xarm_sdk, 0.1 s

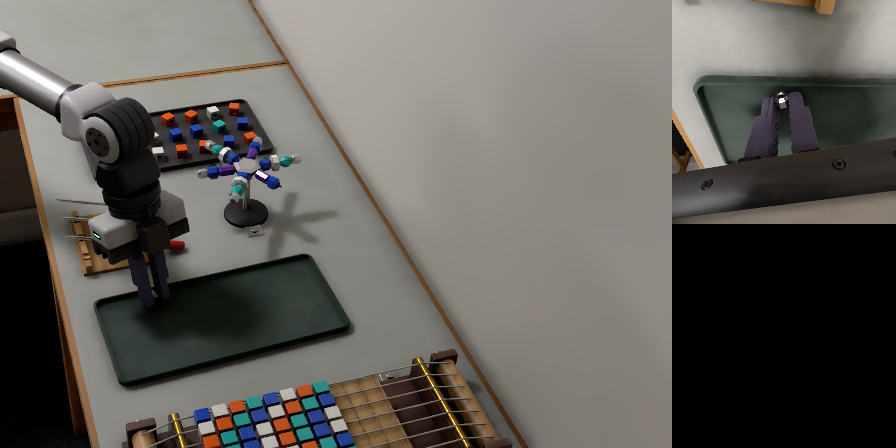R 611 -68 21, 5 -26 -96, 99 16 0, 12. Base. Camera 279 -969 930, 43 64 -64, 86 -50 7
arm.set_servo_cartesian([610.6, -68.1, 21.4, 179.8, 15.3, 99.2])
arm.set_gripper_position(92)
base.move(0.0, 0.0, 0.0)

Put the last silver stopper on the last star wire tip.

arm.set_servo_cartesian([616.5, -66.8, 46.5, 179.7, 15.2, 99.1])
arm.set_gripper_position(0)
base.move(-0.1, -0.1, 0.0)
